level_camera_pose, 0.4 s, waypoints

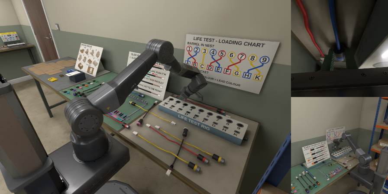R 235 587 952, -40 82 42, -60 12 -79, 23. Base. Camera 605, -1 51 86, 100 2 0
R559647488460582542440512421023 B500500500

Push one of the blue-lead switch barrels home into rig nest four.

R559644488460582542440512421000
